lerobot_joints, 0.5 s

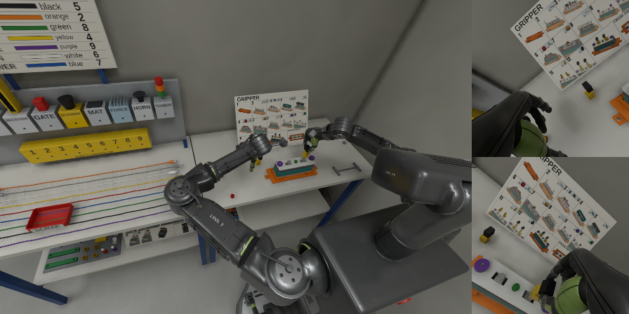R joints 77 42 -62 111 54 -95 59, 517 -168 170, 0 -1 -100, 100 -2 0, 10, tips 15 30 124, 16 65 125, 6 45 62, -10 43 55, -22 42 51. L joints 90 39 -84 109 57 -83 71, 521 117 145, 0 0 -100, -100 0 0, 54, tips 15 -4 126, 19 -93 127, 5 -53 107, -10 -40 66, -21 -39 60. Torso joints 350. Base. Camera -40 387 815, 65 -24 -72, -29 -96 7
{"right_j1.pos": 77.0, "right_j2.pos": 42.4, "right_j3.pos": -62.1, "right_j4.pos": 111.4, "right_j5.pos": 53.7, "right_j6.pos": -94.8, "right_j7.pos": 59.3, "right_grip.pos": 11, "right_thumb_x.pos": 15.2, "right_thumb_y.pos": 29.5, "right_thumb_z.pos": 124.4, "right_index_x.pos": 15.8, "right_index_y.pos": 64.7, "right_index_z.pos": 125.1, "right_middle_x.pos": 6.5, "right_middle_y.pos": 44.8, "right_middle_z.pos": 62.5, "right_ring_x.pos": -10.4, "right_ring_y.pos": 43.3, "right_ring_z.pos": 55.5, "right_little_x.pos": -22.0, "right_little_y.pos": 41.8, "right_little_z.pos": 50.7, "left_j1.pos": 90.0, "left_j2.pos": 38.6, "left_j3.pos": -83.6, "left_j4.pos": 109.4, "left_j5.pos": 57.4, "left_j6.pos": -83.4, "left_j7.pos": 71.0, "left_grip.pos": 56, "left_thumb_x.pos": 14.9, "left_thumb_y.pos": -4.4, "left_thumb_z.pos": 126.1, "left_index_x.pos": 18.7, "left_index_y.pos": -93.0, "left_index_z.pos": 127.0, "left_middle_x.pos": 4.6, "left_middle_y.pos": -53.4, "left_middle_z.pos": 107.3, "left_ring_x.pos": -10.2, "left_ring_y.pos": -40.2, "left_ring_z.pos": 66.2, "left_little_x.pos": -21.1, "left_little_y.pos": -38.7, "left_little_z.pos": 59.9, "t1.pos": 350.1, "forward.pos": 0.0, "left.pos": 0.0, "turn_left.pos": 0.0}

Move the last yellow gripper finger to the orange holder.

{"right_j1.pos": 77.1, "right_j2.pos": 42.4, "right_j3.pos": -62.1, "right_j4.pos": 111.4, "right_j5.pos": 53.7, "right_j6.pos": -94.8, "right_j7.pos": 59.3, "right_grip.pos": 0, "right_thumb_x.pos": 15.9, "right_thumb_y.pos": 40.3, "right_thumb_z.pos": 121.8, "right_index_x.pos": 16.5, "right_index_y.pos": 54.7, "right_index_z.pos": 122.1, "right_middle_x.pos": 6.5, "right_middle_y.pos": 44.8, "right_middle_z.pos": 62.4, "right_ring_x.pos": -10.6, "right_ring_y.pos": 43.7, "right_ring_z.pos": 55.2, "right_little_x.pos": -21.4, "right_little_y.pos": 41.2, "right_little_z.pos": 50.8, "left_j1.pos": 90.0, "left_j2.pos": 38.6, "left_j3.pos": -83.6, "left_j4.pos": 109.4, "left_j5.pos": 57.4, "left_j6.pos": -83.4, "left_j7.pos": 71.0, "left_grip.pos": 100, "left_thumb_x.pos": 14.9, "left_thumb_y.pos": 12.6, "left_thumb_z.pos": 123.7, "left_index_x.pos": 23.7, "left_index_y.pos": -106.0, "left_index_z.pos": 124.0, "left_middle_x.pos": 6.8, "left_middle_y.pos": -106.1, "left_middle_z.pos": 125.0, "left_ring_x.pos": -10.2, "left_ring_y.pos": -40.2, "left_ring_z.pos": 66.3, "left_little_x.pos": -20.8, "left_little_y.pos": -38.7, "left_little_z.pos": 59.9, "t1.pos": 350.2, "forward.pos": 0.0, "left.pos": 0.0, "turn_left.pos": 0.0}
